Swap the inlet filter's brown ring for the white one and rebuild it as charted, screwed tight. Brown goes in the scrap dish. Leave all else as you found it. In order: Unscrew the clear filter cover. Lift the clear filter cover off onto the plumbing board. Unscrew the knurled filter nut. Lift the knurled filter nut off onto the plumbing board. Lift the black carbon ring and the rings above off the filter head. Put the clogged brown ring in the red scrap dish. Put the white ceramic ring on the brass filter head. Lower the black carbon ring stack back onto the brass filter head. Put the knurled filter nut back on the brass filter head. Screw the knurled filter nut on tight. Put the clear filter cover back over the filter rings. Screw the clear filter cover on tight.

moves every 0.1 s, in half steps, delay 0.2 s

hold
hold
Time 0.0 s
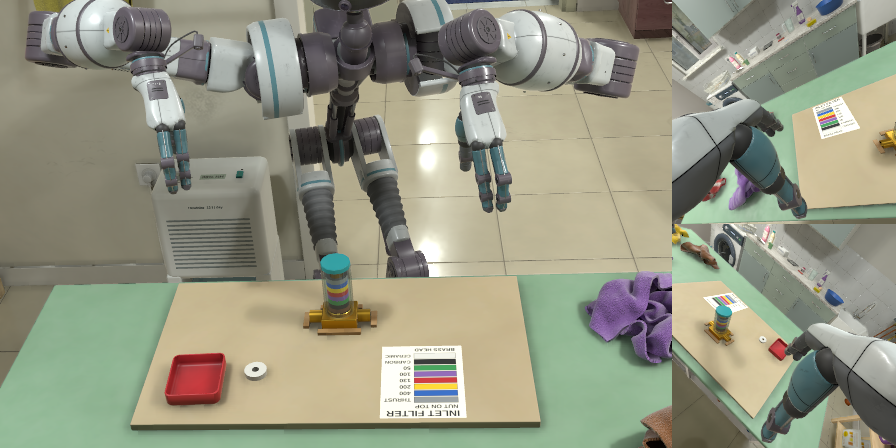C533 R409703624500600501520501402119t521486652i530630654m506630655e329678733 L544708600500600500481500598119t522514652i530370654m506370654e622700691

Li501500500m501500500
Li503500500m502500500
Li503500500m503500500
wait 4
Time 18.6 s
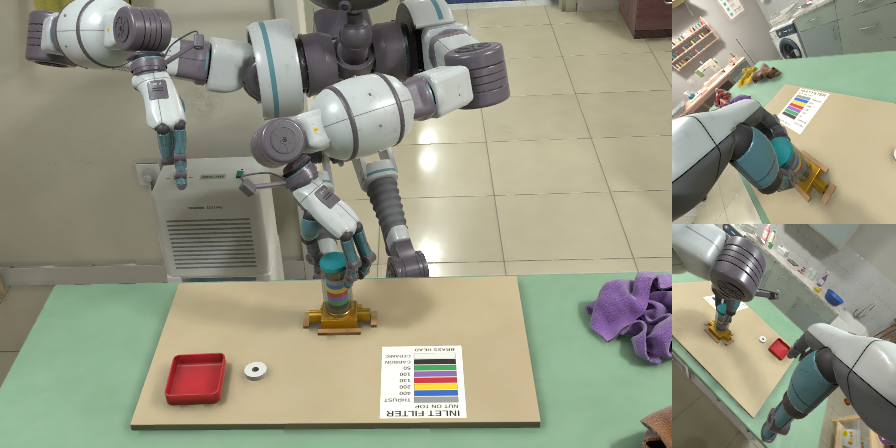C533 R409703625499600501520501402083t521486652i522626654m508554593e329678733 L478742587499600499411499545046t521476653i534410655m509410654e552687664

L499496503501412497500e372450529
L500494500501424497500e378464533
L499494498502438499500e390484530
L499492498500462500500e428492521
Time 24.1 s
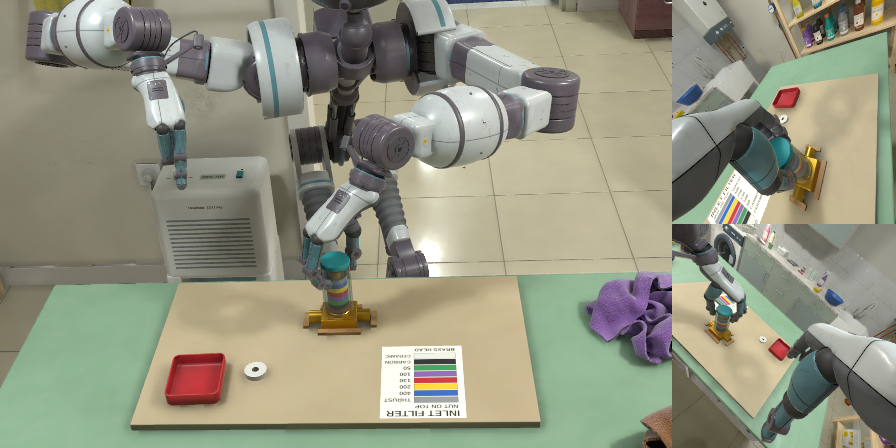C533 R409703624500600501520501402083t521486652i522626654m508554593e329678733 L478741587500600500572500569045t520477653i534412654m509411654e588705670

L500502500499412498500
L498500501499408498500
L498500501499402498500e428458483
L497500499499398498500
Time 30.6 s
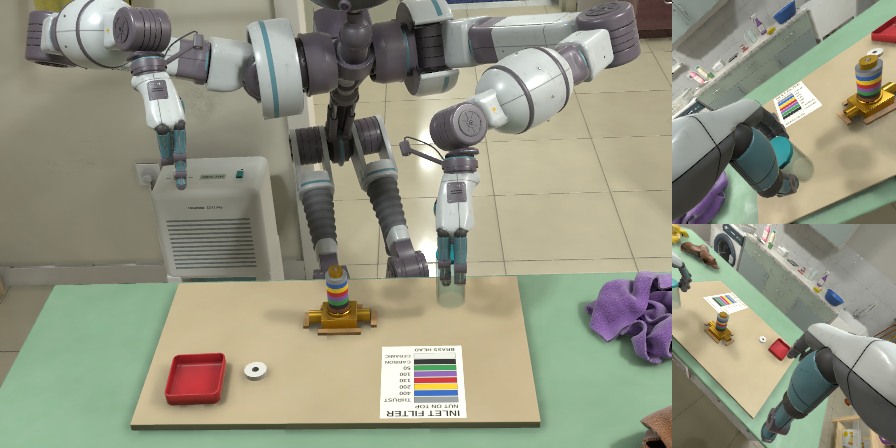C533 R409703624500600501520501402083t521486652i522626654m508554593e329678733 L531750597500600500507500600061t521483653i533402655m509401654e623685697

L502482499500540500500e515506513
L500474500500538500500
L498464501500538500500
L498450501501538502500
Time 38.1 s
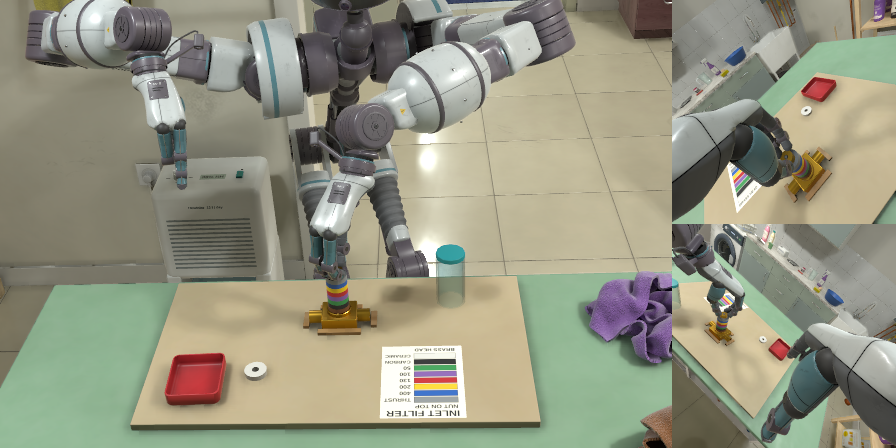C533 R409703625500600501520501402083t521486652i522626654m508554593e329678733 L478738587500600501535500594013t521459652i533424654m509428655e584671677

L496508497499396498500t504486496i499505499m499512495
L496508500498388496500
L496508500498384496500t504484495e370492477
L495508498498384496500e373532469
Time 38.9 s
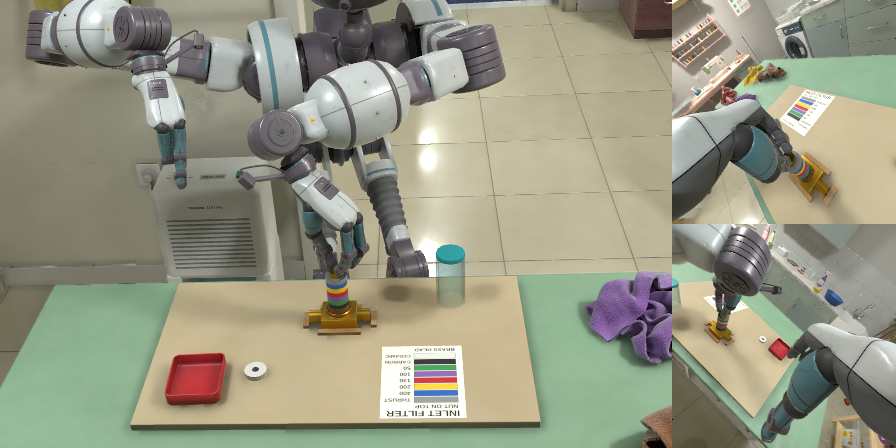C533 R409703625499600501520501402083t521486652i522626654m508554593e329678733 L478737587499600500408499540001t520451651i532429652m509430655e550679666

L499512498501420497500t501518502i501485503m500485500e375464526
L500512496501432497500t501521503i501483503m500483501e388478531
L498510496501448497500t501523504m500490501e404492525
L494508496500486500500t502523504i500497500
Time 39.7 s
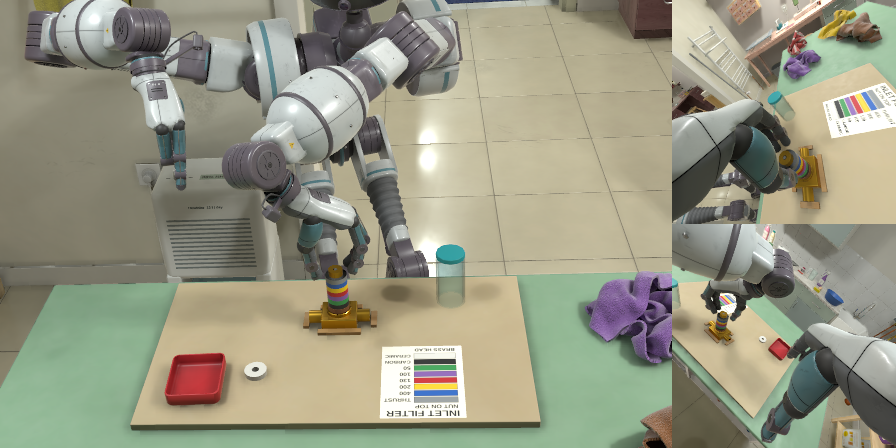C533 R408703624500600501520501402083t521486652i522626654m508554593e329678733 L478739587500600500403500477045t522479654i533413655m509413655e516674671

L501496502499604503500e652540475
L500500500499604503500e649558478
L501500497499604503500
L501500497501604502500t500499500e627530507
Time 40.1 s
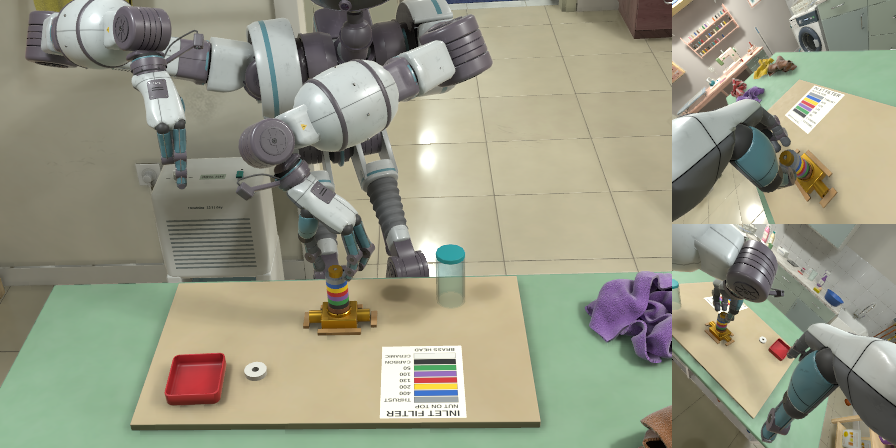C533 R409703625500600500520500402083t521486652i522626654m508554593e329678733 L478739587500600501412500547038t521472653i533413655m509413655e542675668

L501498502501606502500
L503500501501606502500
L503500501499604503500i500501500m500502500e606534519
L502502499502598504500i501500500m500501500
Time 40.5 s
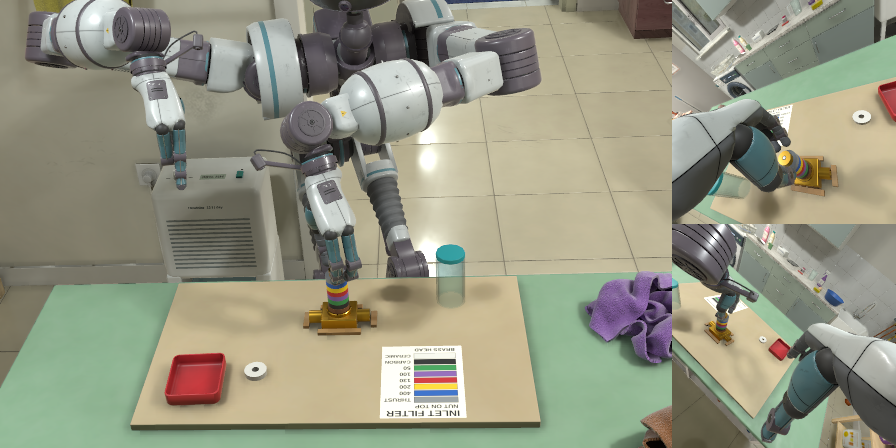C533 R409703625500600501520501402083t521486652i522626654m508554593e329679733 L478739587501600500467500595037t522471653i533413655m509413655e568683668

L502502499502594504500t500494499i500503500m500503499e569532516
L502502499502590504500t500499500i500501500m500502500
L502500499502584504500t500499500m500501500e534550502
L501502497502582504500t501490498i499505499m500505499
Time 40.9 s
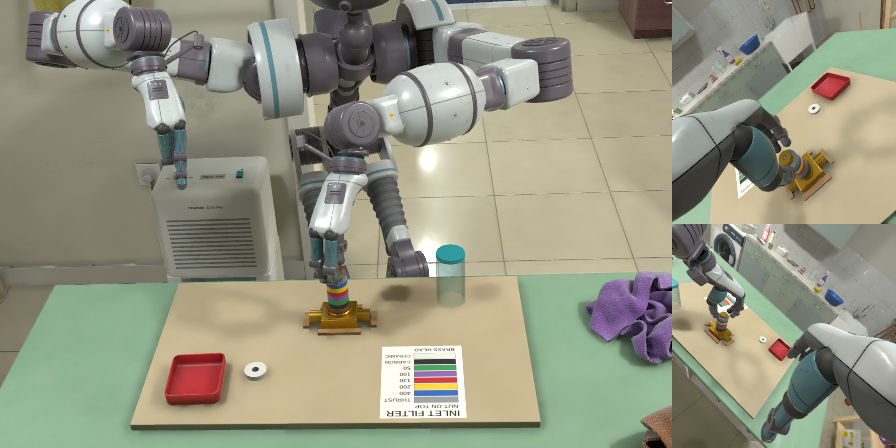C533 R409703624500600501520501402083t521486652i522626654m508554593e329678733 L478739587501600500535500594032t522468653i534415655m509415654e585689671

L501502497502582504500t500499500i500501500m500501500e499558489
L501504497503580501500t500494499i500504499m500504499e481572483
L501500497503582501500t499505501i501501500m500501500e458578476
L499504498503584501500i500503501m500504501e435580471
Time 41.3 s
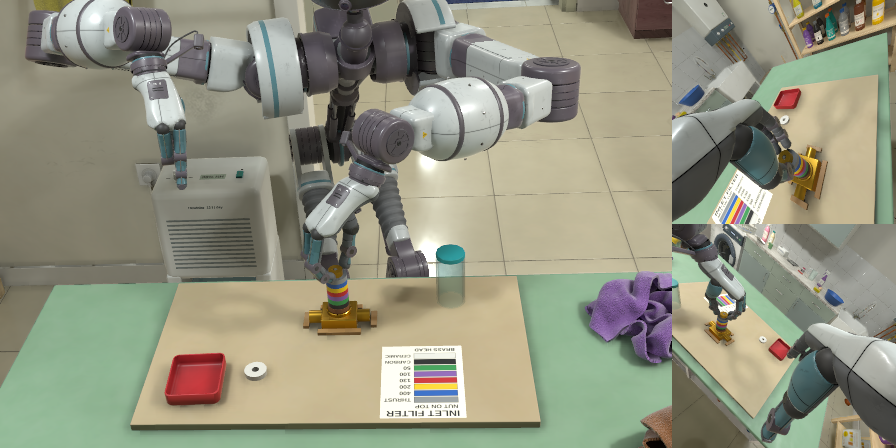C533 R409703624500600501520501402083t521486652i522626654m508554593e329678733 L478739587500600499581500558026t522464652i533418654m509418654e589700670

L499502498503584501500i500502501m500503501
L498504501503574501500i500504500m500504500
L498500501502560499500i500506500m500505500
L501502502502534499500m500505500
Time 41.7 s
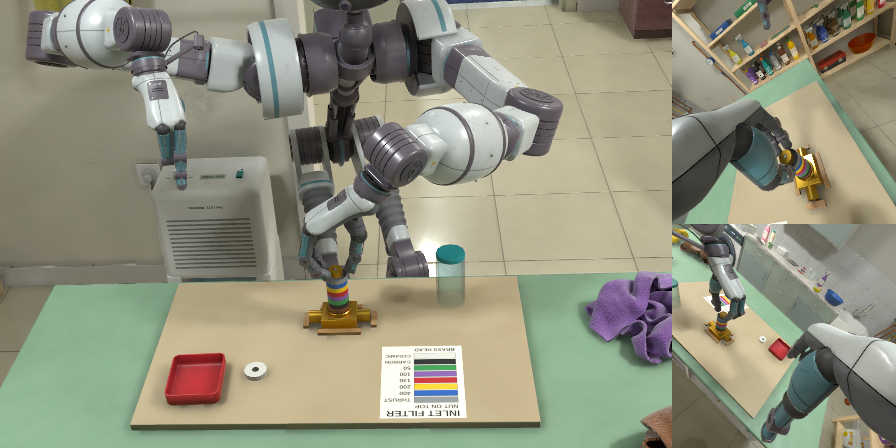C533 R409703624500600501520501402083t521486652i522626654m508554593e329678733 L478739587500600499600500504026t521468653i534421655m509423655e578714665

L501500502502514499500i500500499m500505500
Lt501496500i500502499m500500499
L502502499502500499500t501488498i499506498m500503498
Lt502479495i498510497m500507496
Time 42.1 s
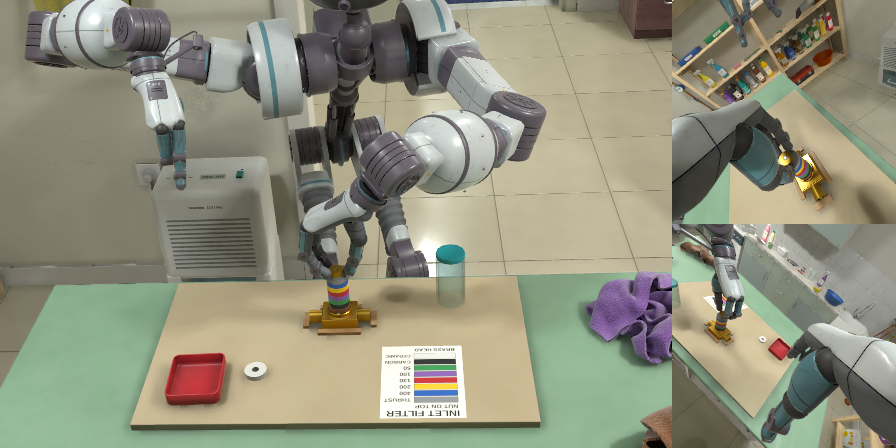C533 R409703624500600501520501402083t521486652i522626654m508554593e329678733 L478739587499600500599501483022t521468653i534424654m509428655e569715663

L500500500500496500500t502479494i498511497m499509496
L500500500500480500500t501488497i499507498m499505498
L500500500500460500500t501492498i499505499m500503499e547494511
L500500500499438498500i499505498e568476519
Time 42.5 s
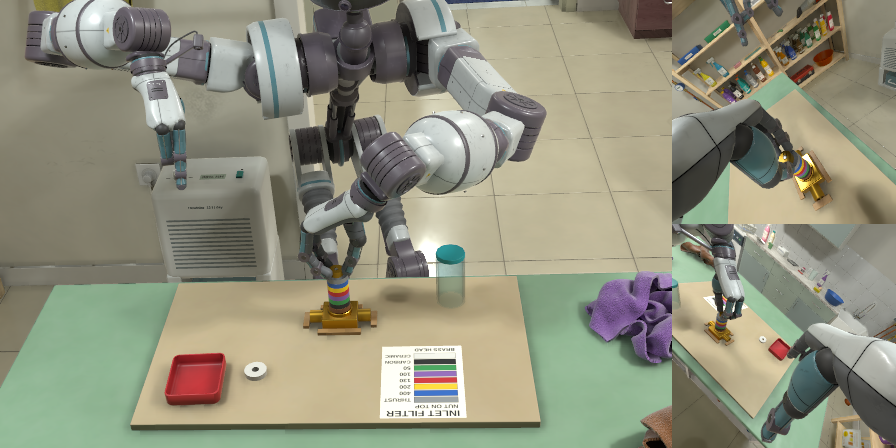C533 R409703624500600501520501402083t521486652i522626654m508554593e329678733 L478739587500600500599500485015t522463653i534426654m508428653e569715663

L500500500499422498500t500492498e578464525
L500500500498416501500
L500500500499418503500
L500500500499418503500e541452521
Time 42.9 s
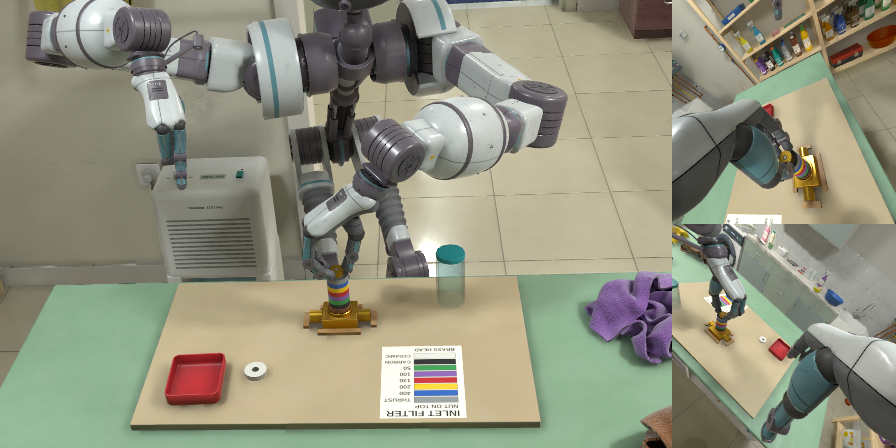C533 R409703624500600501520501402083t521486652i522626654m508554593e329678733 L478739587501600500595499531016t522463653i534426654m509428654e581711666

L500500500498418501500
L499500503497420499500e505470506
L500500500497418499500
L500500500498412501500
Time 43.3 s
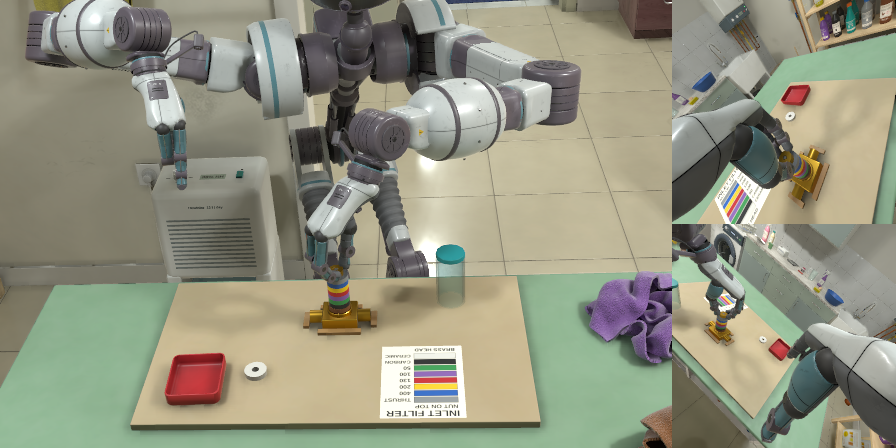C533 R409703624500600501520501402083t521486652i522626654m508554593e329678733 L478739587500600501562499578016t522463653i534426654m509428654e589701670

L498500501499406498500
L498500501499400498500
L498498501498398496500e409460481
L497498499498396496500
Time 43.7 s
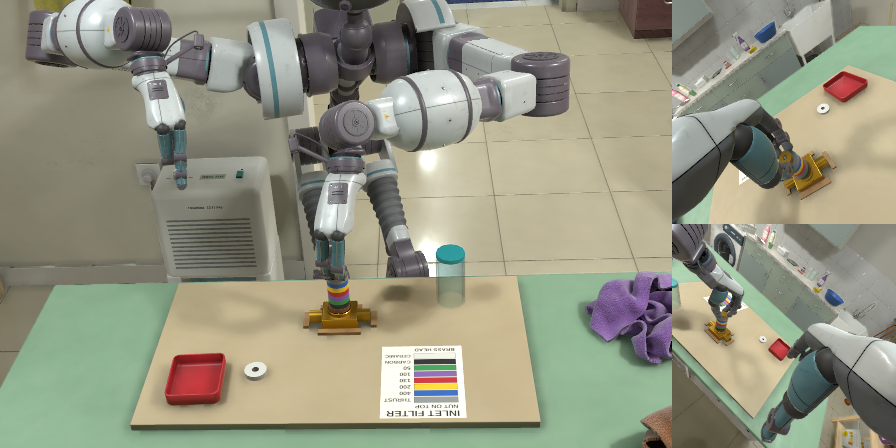C533 R409703624500600501520501402083t521486652i522626654m508554593e329678733 L478739587499600501504499600016t521463653i534426654m509428654e584696669

Re500500500 L497498499500394496500e387474480
L498500501501394497500e379452493
L498498501501396497500e377458496
L498498501500396496500e377486496
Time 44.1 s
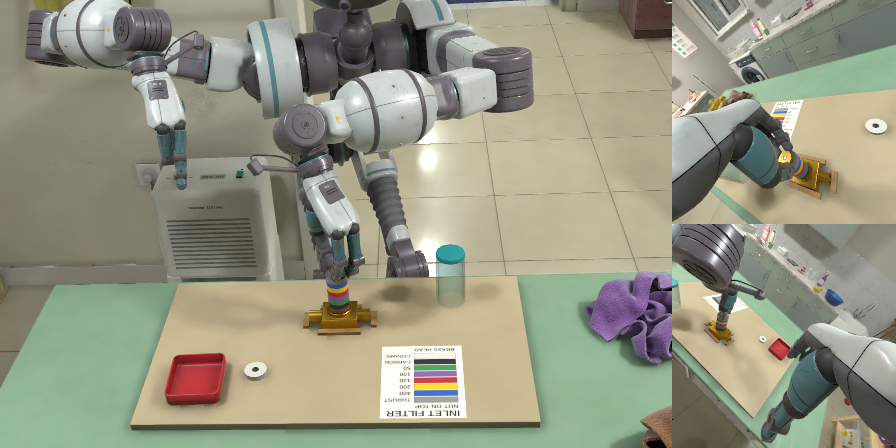C533 R409703624499600501520501402083t521486652i522626654m508554593e329678733 L478739587498600500435499576016t521463653i534426654m509428654e565690665

L497500499503398496500t501494498i499503499m500502499e370486501
L498500501503406496500t500498500i500501500m500501500e373462516
L498500501501414497500t500501500i500499500m500499500e371450526
L498500501501424497500e377464529
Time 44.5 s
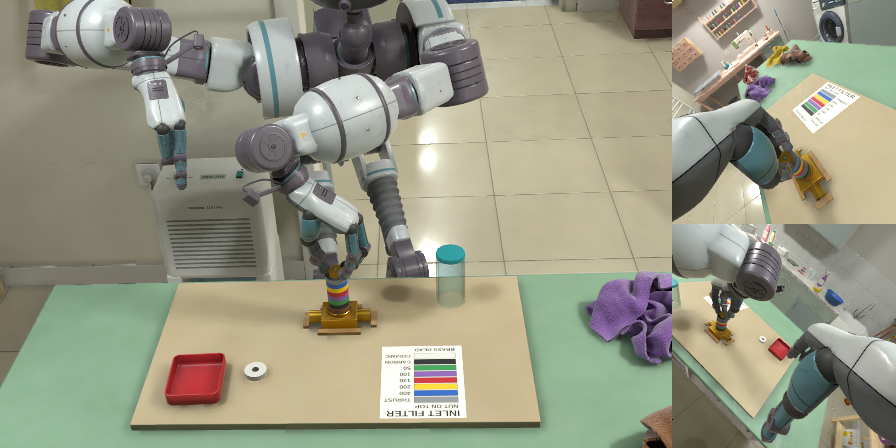C533 R409703624499600501520501402083t521486652i522626654m508554593e329678733 L478739587499600500401499514016t521464652i534426654m509428654e541685664

L497498499501434497500t501500500i500499500m500499500e384484530
L497496499499468498500t501501500i500499500m500499500e429482522
L497496499500514500500t501503500i500496500m500496500e497472512
L501500502500558500500t500507500i500491500m500490500e563464497
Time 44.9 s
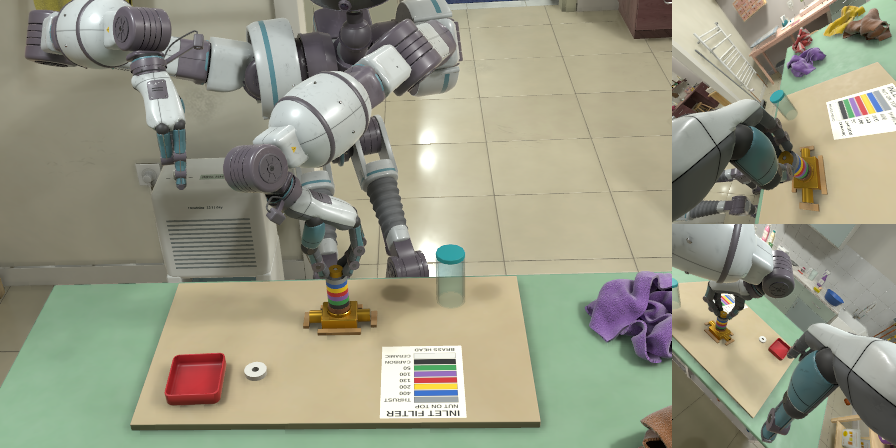C533 R409703624500600501520501402083t521486652i522626654m508554593e329678733 L478740587500600500407500464020t521466653i534425654m509426654e517677670

L503502501501590502500i500491500m500487500e617472489
L500500500501610502500t500503500m500491500e646494482
L498498501501616502500t500499500m500497500e662528479
L497498499499616503500e659538485
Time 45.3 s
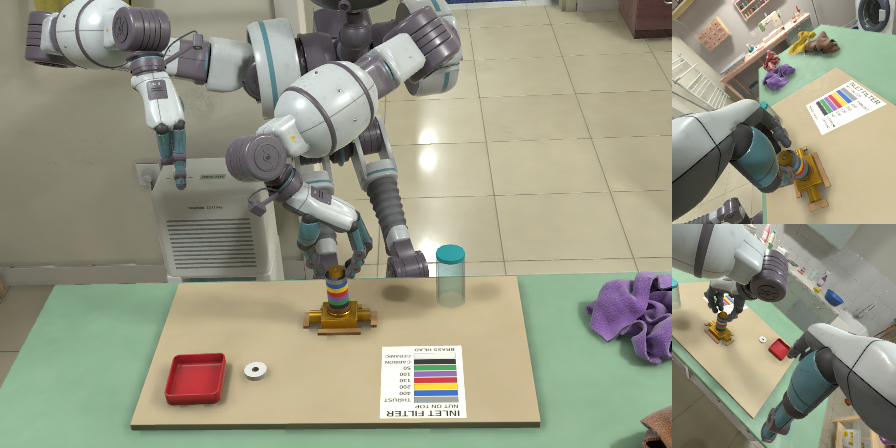C533 R409703624500600501520501402083t521486652i522626654m508554593e329678733 L478740587500600501400500508037t521472653i534415654m509414654e526672670

L499498498499616503500m500501501e651536497
L502498499499616503500
L501500502501616502500
L503502501502612504500t500497501i500502501m500503500e619530519
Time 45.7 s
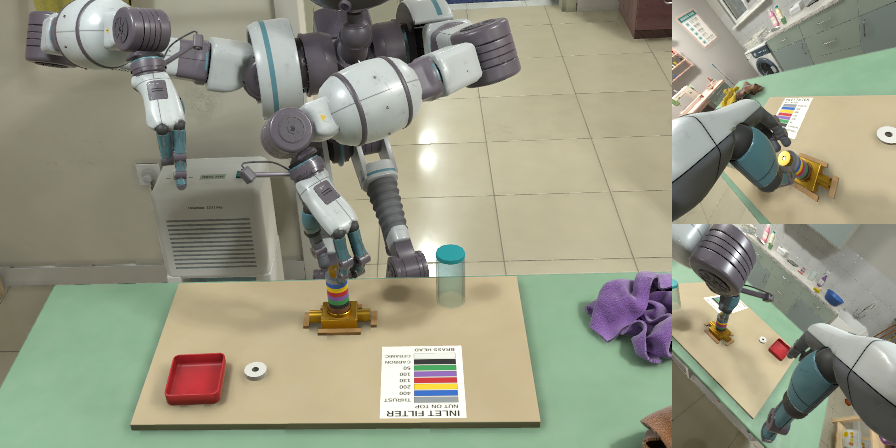C533 R409703624500600501520501402083t521486652i522626654m508554593e329678733 L478739587501600500439500579036t521470653i534414654m509413654e557677668

L503502501502606504500t501498500i500499500m500502499e600528519
L502502499502598504500t501494499i499502500m500504499e584532518
L500502500500590504500t500499500i500501500m500501500
L501502497502584504500t500495500i500503500m500502500
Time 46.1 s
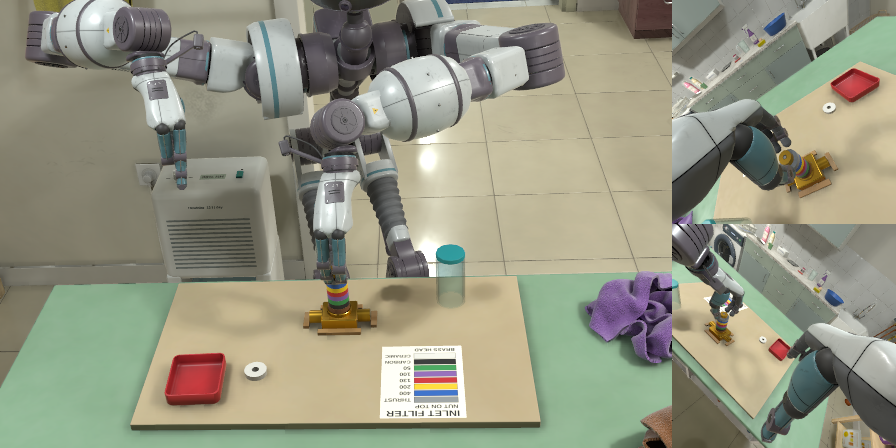C533 R409703624500600501520501402083t521486652i522626654m508554593e329678733 L478739587502600500512500599033t521468653i534415654m509416654e580682671

L501504497502580504500t500501500i500501500m500500501e530560497
L501502497502580504500
L502502499501580502500t500503500m500499500e494576483
L500502500503582501500t500498500i500502500m500503499e467602471
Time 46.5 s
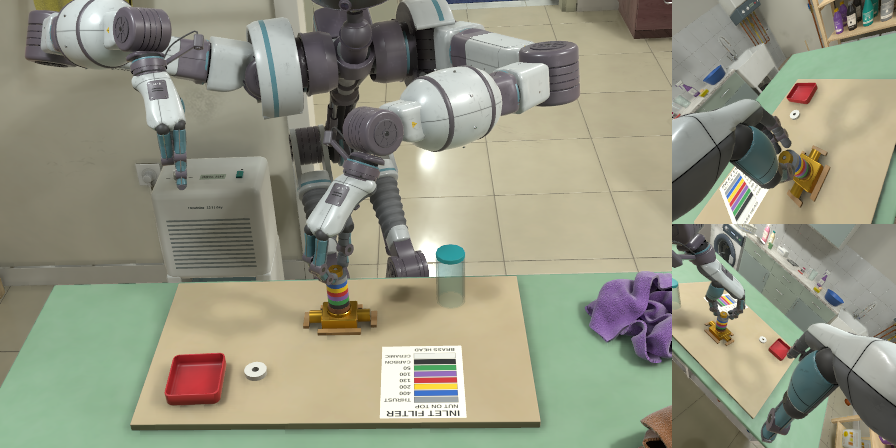C533 R409703624500600501520501402083t521486652i522626654m508554593e329678733 L478739587501600499566500575028t522465653i533417654m509417655e589692672

L499504498503584501500t500496500i500504500m500506499
L499504498503588501500i500504500m500505500
L500502500503582501500t500497500i500504500m500504500
L498502501504570500500t500497500i500504500m500504500
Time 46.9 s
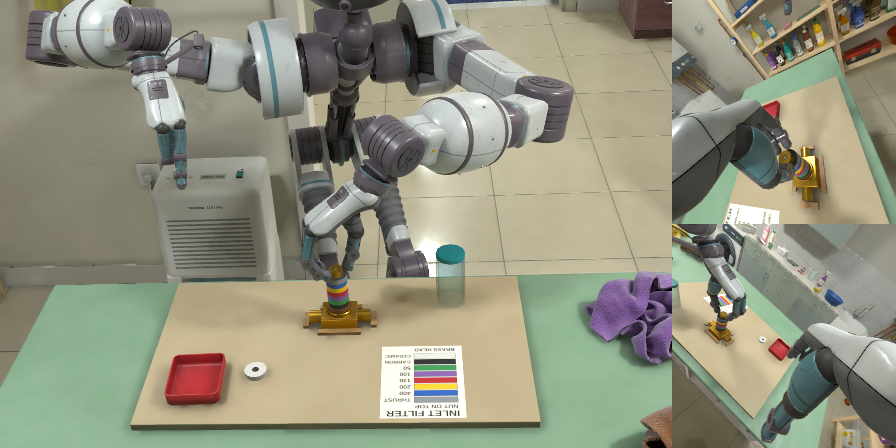C533 R409703624500600501520501402083t521486652i522626654m508554593e329678733 L478739587500600499597500526023t522464653i533420654m509421654e584709668

L498502501502544499500t500502500i500504500m500504500
L498502501502520499500i500505500m500499500
Li500505500
Lt500498500i500501500m500501500
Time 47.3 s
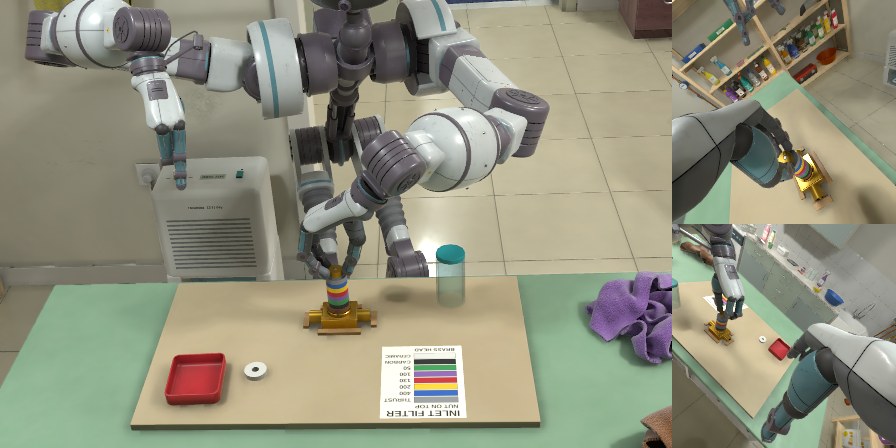C533 R409703624500600501520501402083t521486652i522626654m508554593e329678733 L478739587499600499599501485019t522464653i533424655m509425654e571713663

Lt500493499i499502499m500505499
L500500500500486500500t500494499
L500500500500462500500t500495499e545494510
L502500499500440500500t500493499i500502499e568476519
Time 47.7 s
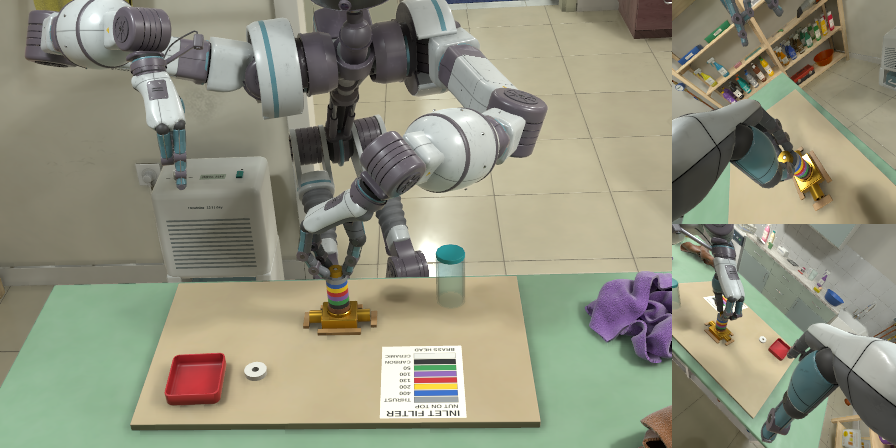C533 R409703624500600501520501402083t521486652i522626654m508554593e329678733 L478739587500600500599500485018t522463653i533426655m509424654e570713663

L502500499500424500500t500492498i500503499m500503499
L500500500500416500500t501490497i499504498m500505498e570458527
L500500500498416501500t501490497i499505498
L500500500498418501500t501489497
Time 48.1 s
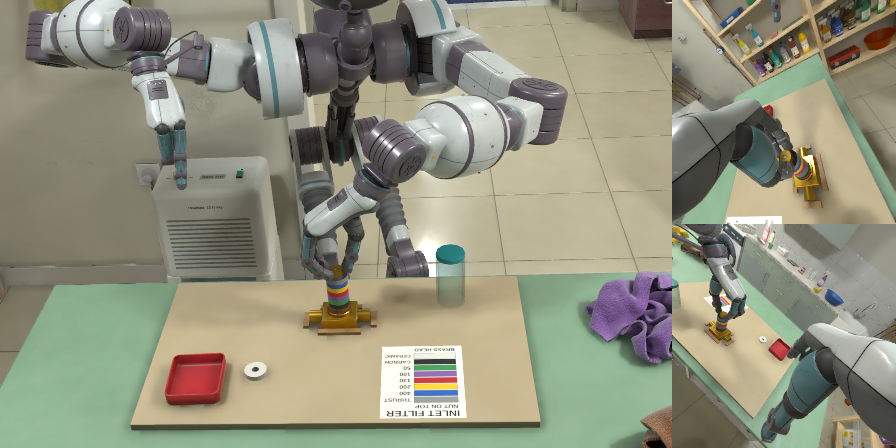C533 R409703624500600501520501402083t521486652i522626654m508554593e329678733 L478739587501600501596499529016t521462653i534426654m509425654e581709666

L500500500498420501500m499505498e522438518
L500500500498422501500e504456509
L500500500498420501500e492476502
L499500498498418501500
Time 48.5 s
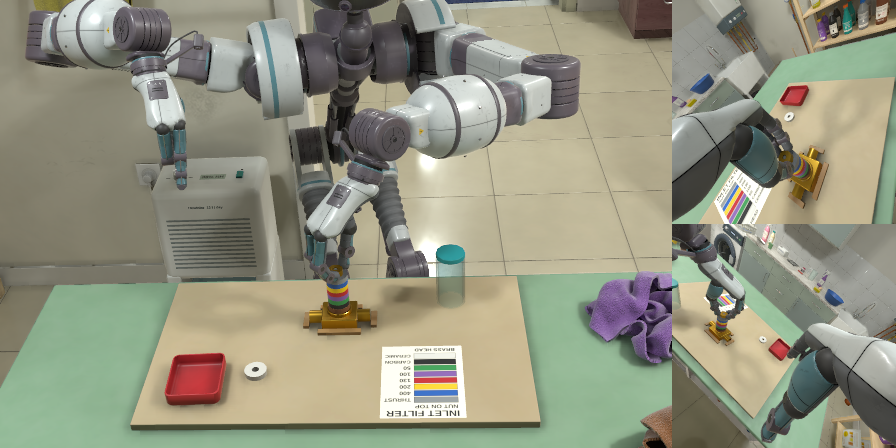C533 R409703624500600501520501402083t521486652i522626654m508554593e329678733 L478739587500600501564499577016t521462653i534426654m509426654e589698671

L499500498499410498500
L497498499499404498500
L498498501499396498500e410454483
L497500499499388498500
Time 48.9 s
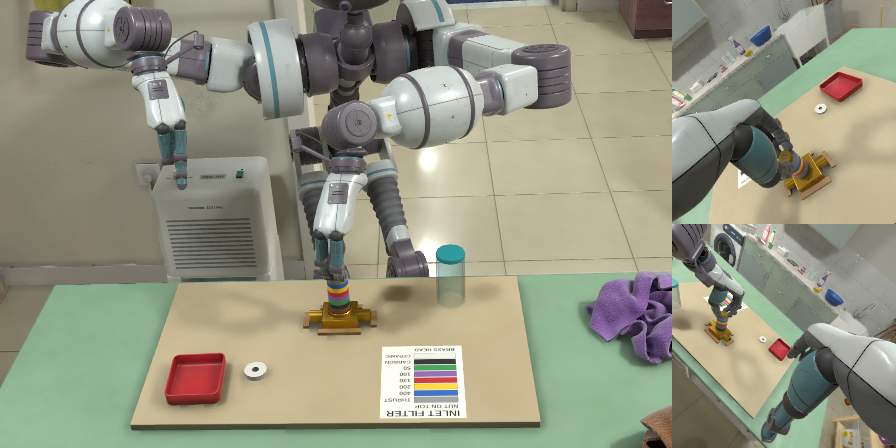C533 R409703624500600501520501402083t521486652i522626654m508554593e329678733 L478739587499600501508499600015t521462653i534426654m508426654e584692670

L497498499500384496500e373472480
L497498499500384496500
L498498501500386496500e366504483
L498500501503388496500t502491498e368506492
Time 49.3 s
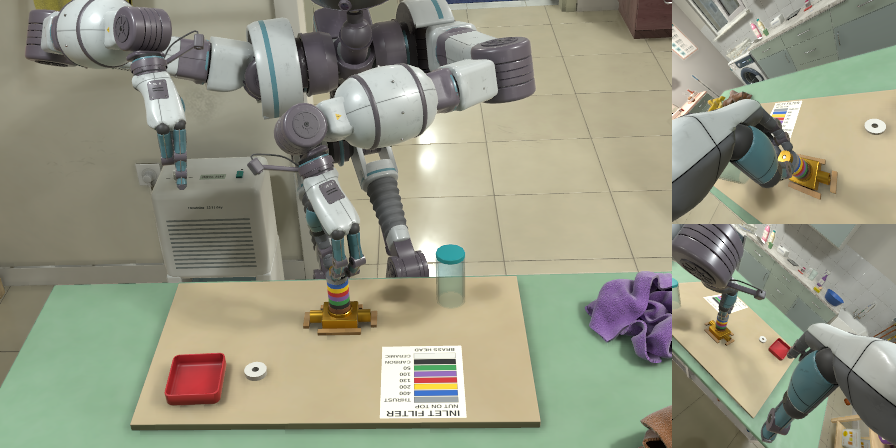C533 R409703624499600501520501402083t521486652i522626654m508554593e329678733 L478739587498600500435499576015t521462653i534426654m508426654e565686666

L498500501503396496500t501496499i500502499m500502499e364472507
L496500502503408496500t501500500i500499500m500499500e367446523
L499500503501416497500t500501500e375448530
L498498501502428499500i500499500m500499500e384468530
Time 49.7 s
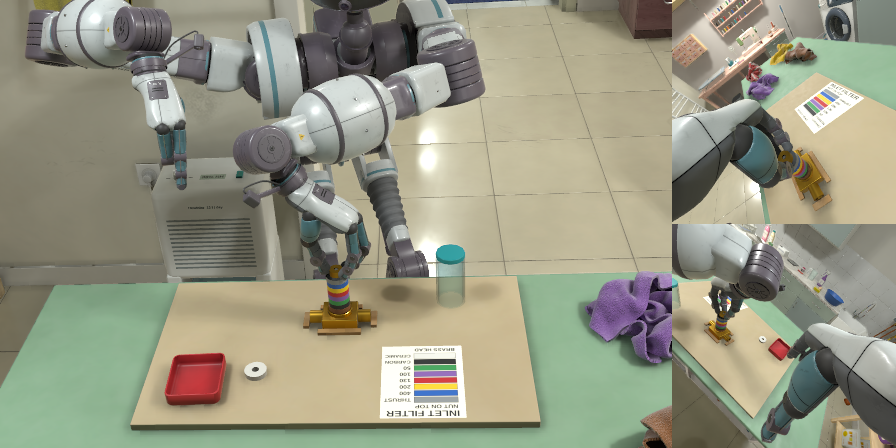C533 R409703624499600501520501402083t521486652i522626654m508554593e329678733 L478739587499600500400499510016t521462653i534426654m508426654e540685664

L498498501502440499500t500501500i500499500m500499500e394486528
L498496501500476500500t500502500i500498500m500497500
L498496501500520500500t500506500i500493500m500493500
L503500501500560500500t500507500i499489500m500489500e568468494
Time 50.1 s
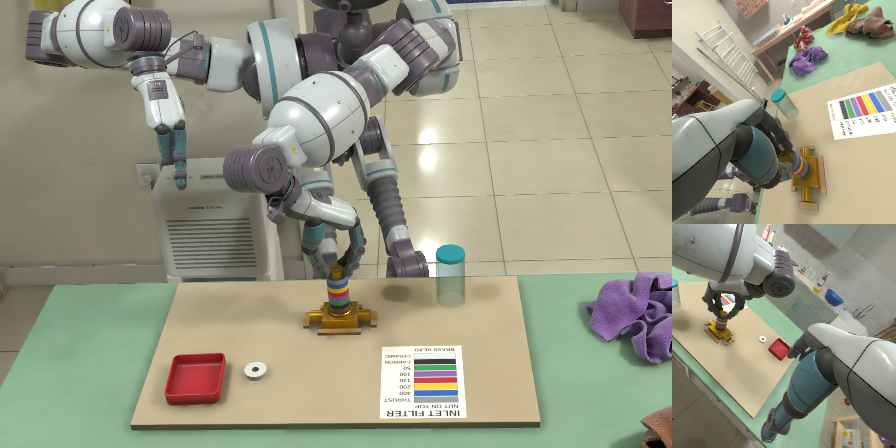C533 R409703624500600501520501402083t521486652i522626654m508554593e329678733 L478740587500600500407500462020t521464653i534423654m508424654e516677670

L503500501500586500500m500492500e615480486
L500500500501602502500t501502500i500496500e643504479
L499500498501606502500m501499500e650536476
L499500498499606503500m501500501e651558478
